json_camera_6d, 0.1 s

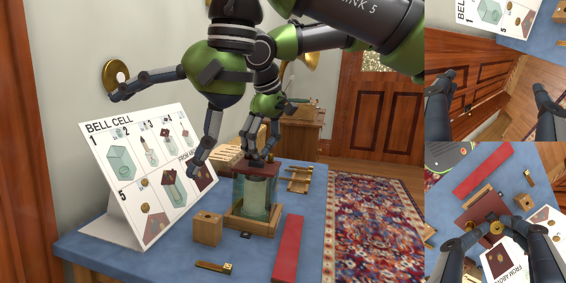R 110 26 649, -16 97 16, -81 -4 -58, 16, tips 0 -16 145, 12 15 146, -12 18 146. L -76 -15 389, -70 63 34, 68 73 3, 126, tips 0 75 145, 12 -74 147, -12 -74 147. Base. Camera 378, 1 -97 -26
{"right": {"position": [0.110, 0.026, 0.649], "rotation": [0.558, 0.227, -0.798, -0.813, -0.039, -0.580], "gripper": 0.016, "thumb": [0.000, -0.016, 0.145], "index": [0.012, 0.015, 0.146], "middle": [-0.012, 0.018, 0.146]}, "left": {"position": [-0.076, -0.015, 0.389], "rotation": [0.227, -0.251, 0.941, 0.680, 0.733, 0.031], "gripper": 0.126, "thumb": [0.000, 0.075, 0.145], "index": [0.012, -0.074, 0.147], "middle": [-0.012, -0.074, 0.147]}, "base": [0.000, 0.000, 0.000]}

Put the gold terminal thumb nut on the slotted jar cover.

{"right": {"position": [0.110, 0.025, 0.647], "rotation": [-0.010, 0.256, -0.967, -0.983, -0.182, -0.038], "gripper": 0.000, "thumb": [0.000, -0.004, 0.140], "index": [0.012, 0.005, 0.142], "middle": [-0.012, 0.006, 0.141]}, "left": {"position": [-0.076, -0.015, 0.389], "rotation": [0.227, -0.251, 0.941, 0.680, 0.732, 0.031], "gripper": 0.126, "thumb": [0.000, 0.075, 0.145], "index": [0.012, -0.074, 0.147], "middle": [-0.012, -0.074, 0.147]}, "base": [0.000, 0.000, 0.000]}
